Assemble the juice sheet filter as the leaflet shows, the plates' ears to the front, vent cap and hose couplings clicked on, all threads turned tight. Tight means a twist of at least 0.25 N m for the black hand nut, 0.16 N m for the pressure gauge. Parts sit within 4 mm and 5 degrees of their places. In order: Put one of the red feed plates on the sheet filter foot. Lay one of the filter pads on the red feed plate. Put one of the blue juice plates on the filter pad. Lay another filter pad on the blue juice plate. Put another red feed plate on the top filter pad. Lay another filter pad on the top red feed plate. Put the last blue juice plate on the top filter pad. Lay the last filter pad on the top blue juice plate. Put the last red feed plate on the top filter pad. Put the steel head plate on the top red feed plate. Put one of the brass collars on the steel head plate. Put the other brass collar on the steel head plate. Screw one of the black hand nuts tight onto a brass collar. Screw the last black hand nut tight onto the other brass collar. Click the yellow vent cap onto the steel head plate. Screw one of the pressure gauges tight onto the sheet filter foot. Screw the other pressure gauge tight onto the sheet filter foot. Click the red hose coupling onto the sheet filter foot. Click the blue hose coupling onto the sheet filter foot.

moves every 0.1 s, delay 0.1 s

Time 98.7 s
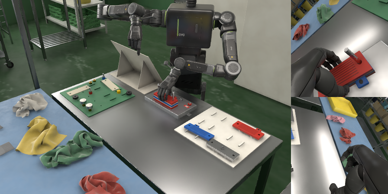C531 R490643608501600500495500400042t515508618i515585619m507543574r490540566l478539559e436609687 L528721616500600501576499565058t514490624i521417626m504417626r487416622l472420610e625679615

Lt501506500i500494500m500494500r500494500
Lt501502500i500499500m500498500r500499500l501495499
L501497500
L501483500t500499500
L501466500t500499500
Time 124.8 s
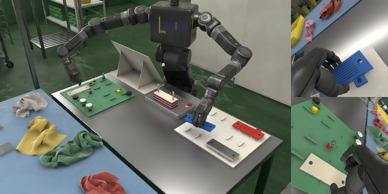C531 R380722665500600500566500425041t515508617i515585618m507544574r490540566l479539560e414644728 L569718545500600500568500573049t516486625i521421625m504421626r487422622l473427609e637659620

hold
hold
hold
L500484510
L498469520500501500500e517484504
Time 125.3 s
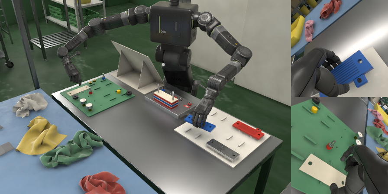C531 R380722665500600500566500425041t515508617i515585618m507544574r490540566l479539560e414644728 L568717547500600500568500573049t515486625i521421625m504421626r487422622l473427609e638658621

L496462533500502500500
L494465543500503500500t500456485i499525495
L493469550
L491472552501503500500
L489477553501503500500
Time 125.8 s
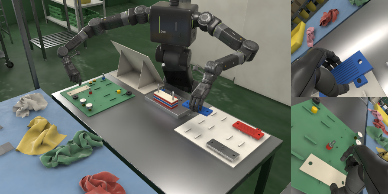C531 R380722665500600500566500425041t515508617i515585618m507544574r490540566l479539560e414644728 L566701565500600499571501571049t514485624i521421625m504421626r487421622l473427609e649649626

L487481554501503500500
L482485553501503500500
L475488551
L467491548501503500500
L461493544501503500500
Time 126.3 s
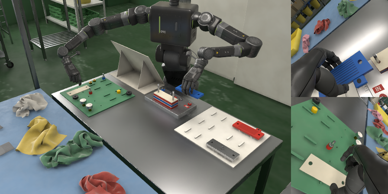C531 R380722665500600500566500425041t515508617i515585618m507544574r490540566l479539560e414644728 L556693592500600500574500567049t514485624i521421625m504421626r487421622l473427609e649650626

L457495539500503500500e463526480
L455497537500503500500e454526479
L457503533e453526482
L463509529500502500500
L475516520500502500500
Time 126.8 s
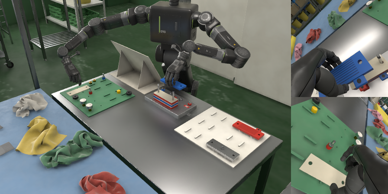C531 R380722665500600500566500425041t515508617i515585618m507544574r490540566l479539560e414644728 L532693612500600500577500564049t514485624i521421625m504421626r487421622l473427609e627664617

L487518512
L496513505
hold
hold
L501499500
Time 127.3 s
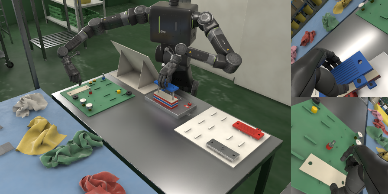C531 R380722665500600500566500425041t515508617i515585618m507544574r490540566l479539560e413644728 L528699615500600500578500563049t514485624i521421625m504421626r487421622l473427609e624668618

hold
L501500501500500501500t503456485
L501502501500499502500
L502503500500498501500
L502504500
L501504500
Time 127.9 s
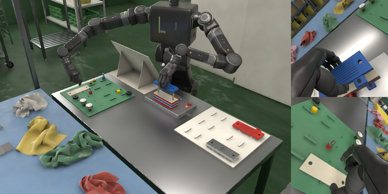C531 R380722665500600500566500425041t515508617i515585618m507544574r490540566l479539560e414644728 L528700615499600500577501564049t514485624i521421625m504421626r487421622l473427609e624669619

L501505500
L501504500
L501504500
L501503501
hold
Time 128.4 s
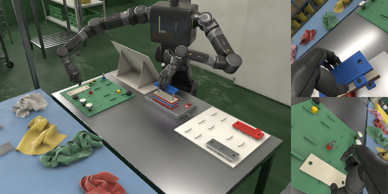C531 R380722665500600500566500425041t515508617i515585618m507544574r490540566l479539560e414644728 L528703615499600500577501564049t514485624i521421625m504421626r487421622l473427609e624670620

hold
L501499500
hold
L501500500
L501509500
L501519500
L502526500
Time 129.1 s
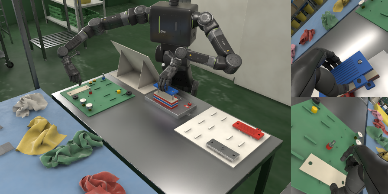C531 R380722665500600500566500425041t515508617i515585618m507544574r490540566l479539560e414644728 L528708615499600500577501564049t514486624i521421625m504421626r487421622l473427609e625671621

L501525500
L501520500
L501514501
L501507500
hold
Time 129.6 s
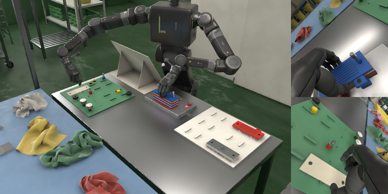C531 R380722665500600500566500425041t515508617i515585618m507544574r490540566l479539560e414644728 L528717615499600500577501564049t514486624i521421625m504421626r487421622l473427609e626675624

hold
R501510500 Lt502466491i500519496m500512497r500505499
R502521500 Lt500488498i500506499m500504499r500502500
R502526500 Lt500501500i500499500m500499500r500499500l500499500
R501524500 Lt500501500r500498500l500498500
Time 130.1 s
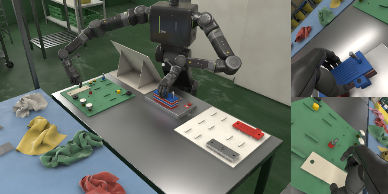C531 R380729665500600500566500425041t515508617i515585618m507544574r490540566l479539560e415649724 L528717615499600500577501564052t515487624i521420625m504420626r487421622l473426609e626675624

R501519500 Lt500501500i500498500m500498500r500498500l500497500
R501513500 Lt500501500i500498500m500498500r500497500l500497500
R501507500 Lt500505500i500494500m500495500r500495500l500493500
Rt500502497i500498497 Lt500510500i500490500m500490500r500490500l500489500
R501501500t500505500i500496500r500500499l500500499 Lt500506500i500493500m500493500r501493500
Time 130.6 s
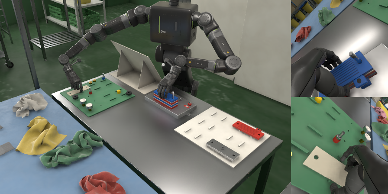C531 R380736665500600500566500425039t515509616i515584617m507544574r490540566l479539560e417653720 L528717615499600500577501564069t515496624i521411626m504412626r487412622l472415610e626675624

R501502500t501509499i501491499m500500497r500500497l500500497 Lt500502500i500498500m500498500r501498500l501495500
R501502500t501514498i502487498l501500497 Lt500498500i500502500l501498500
R501504500t501518497i502483496m500500497r500500497 L501497500l500497499
R501504500t501510498i501491498m500500497r500500497l501501498 L501482500
R501504501501500500500t501507499i501493498m500500497l501500498 L501464500500499500500
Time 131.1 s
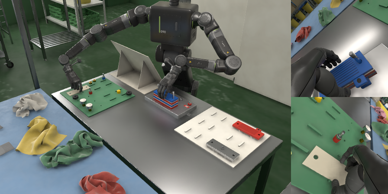C531 R380736665500600499566500425029t515516614i516577616m507544570r490540562l479540556e417654719 L528712616499600500577501564068t514495624i521412626m504412626r488412622l473412609e626674624

Rt501508499m500500497r500500497l500500498 L500450500500497500500e491485483
Rt501510498i501492497m500500497l500500498 L500444499500495500500e486482480
Rt500511497i501491497m500500497r500501498l500501498 L505443495500494500500
Ri501490497m500500497r500501498l500501498 L512446490501493499500
Rt500512497i501488496r500501498 L521450484501493499500
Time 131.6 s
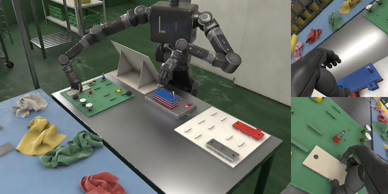C531 R380737665500600500566500425030t516516613i516578614m507544565r490541559l479540553e417654718 L530687614499600500571501571068t515495624i521412626m504412626r488412622l473412610e622665615

Rm500501498r500501498l500501499 L526452480500494499500
L529453477500494500500
L529454477500494500500
R501500501t501513497i502488496m500500499r499501499l500501499 L529454477500494499500
R501498501 L529454477500494499500
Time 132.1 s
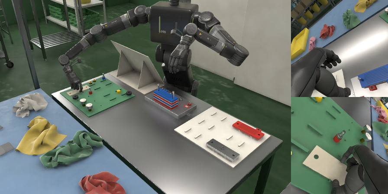C531 R380737665500600500566500425031t515516613i515577614m507545563r490542557l478542552e417654718 L544663602500600500562501578068t514495624i521412626m504412626r488412622l473412610e630650612

R501493501 L528457478500495500500
R501485501 L527461480500495500500
R501476500e493481514 L523467484
R501470500 L518475489
R501471501 L510486494
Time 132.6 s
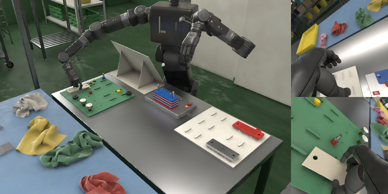C531 R380729665500600500566500425030t515516613i516578613m507545563r489542556l478542551e415648724 L556645593500600500557500582068t514495624i521412626m504412626r488412622l473412610e636641613

R501476501
R501485500
R501493500 L501500500
hold
hold
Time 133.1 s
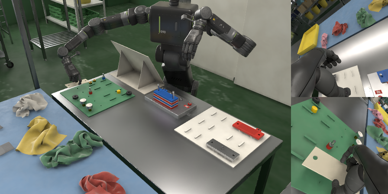C531 R380723665500600500566500425030t515516613i516578613m507545563r489542556l478542551e413644727 L557644592500600500557500582068t514495624i521412626m504412626r488412622l473412610e636640613

hold
hold
L502500500
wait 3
R501488500t501511497i501490497r500501499
R501477500t501509497i501492497
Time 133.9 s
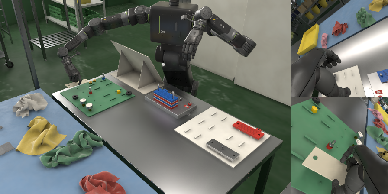C531 R380721665500600500566500425030t516516613i516578613m507545563r490542556l478542551e413644728 L557644592500600500557500582068t514495624i521412626m504412626r488412622l473412610e636640613

R501471500t500508498i500493498 L502499501
R501475501t500507498
R501484501t500506498i501493498
Ri501494498
hold
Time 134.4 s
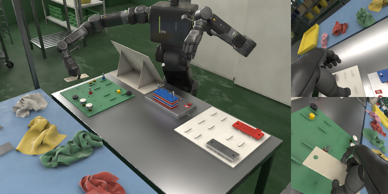C531 R380712665500600500566500425031t516516611i516578613m507545563r490543556l478542551e412639732 L557644593500600500557500582068t514495624i521412626m504412626r488412622l473412610e636640613

Rt500506499
hold
B502503503
B507513511
Rt500505499 B514526521
B521538531
